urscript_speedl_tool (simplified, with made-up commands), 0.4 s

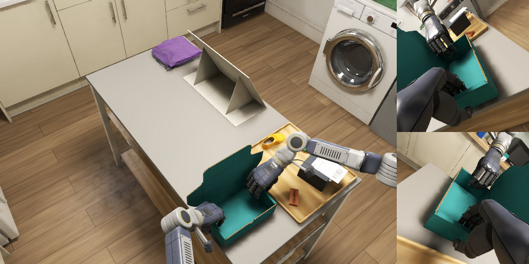R 224 1059 614, -9 99 -6, -85 -10 -52, 28, tips 15 25 124, 21 68 125, 4 68 125, -13 68 122, -27 71 109. L 46 1060 483, 8 100 7, -75 10 -65, 27, tips 15 -26 124, 21 -68 125, 4 -69 125, -12 -69 122, -27 -71 109. Base. Camera 1111, 0 76 65, 100 0 0

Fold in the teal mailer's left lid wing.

right: speedl(in_tool([-0.008, 0.012, -0.115, 0.00, 0.00, 0.02]), a=5)
right: rq_move(179)
right: set_thumb([0.000, 0.000, 0.000])
right: set_index([0.000, 0.000, 0.000])
right: set_middle([0.000, 0.000, 0.000])
right: set_ring([0.000, 0.000, 0.000])
right: set_little([0.000, 0.000, 0.000])
left: speedl(in_tool([-0.008, -0.013, -0.116, 0.00, 0.00, 0.00]), a=5)
left: rq_move(181)
left: set_thumb([0.000, 0.000, 0.000])
left: set_index([0.000, 0.000, 0.000])
left: set_middle([0.000, 0.000, 0.000])
left: set_ring([0.000, 0.000, 0.000])
left: set_little([0.000, 0.000, 0.000])
set_base([0.000, 0.000, 0.000])
